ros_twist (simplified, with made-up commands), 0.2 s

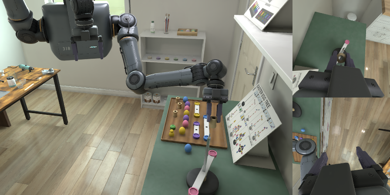R 316 55 522, 0 0 -100, 0 -100 0, 94. L 582 526 317, 60 -23 -77, -36 -93 0, 27. Base. Camera 1252 145 816, -87 14 -48, 17 99 -1

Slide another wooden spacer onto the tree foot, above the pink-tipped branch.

right_twist: {linear: {x: 0.000, y: 0.000, z: 0.000}, angular: {x: 0.00, y: 0.00, z: 0.00}}
right_gripper: {position: 0.094}
left_twist: {linear: {x: 0.116, y: -0.088, z: 0.032}, angular: {x: 0.01, y: 0.03, z: -0.34}}
left_gripper: {position: 0.013}
cmd_vel: {linear: {x: 0.000, y: 0.000}, angular: {z: 0.00}}
